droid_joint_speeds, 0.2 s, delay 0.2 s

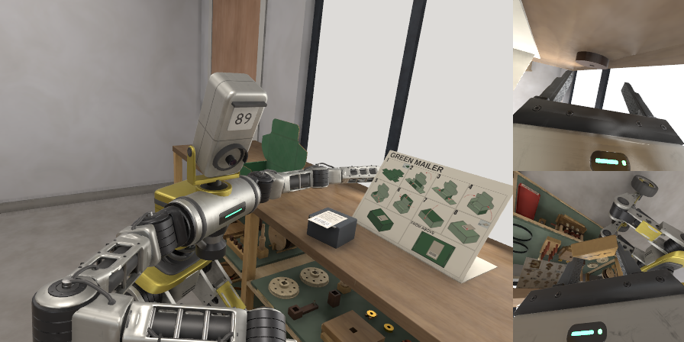R joints 106 67 -107 104 126 -83 95, 376 -242 779, -23 45 -86, -88 -47 0, 59. L joints 81 74 -69 39 124 -50 127, 548 687 852, 87 -2 -49, 2 100 0, 90. Torso joints 187. Base. Camera 612 -678 1330, -51 80 -30, 83 55 6

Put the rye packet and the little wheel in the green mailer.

[0.00, 0.00, 0.00, 0.00, 0.00, 0.00, 0.00, 0.50, -0.18, -0.26, 0.12, -0.30, 0.16, 0.09, -0.28, 0.18, 0.000, 0.000, 0.000, 0.00]
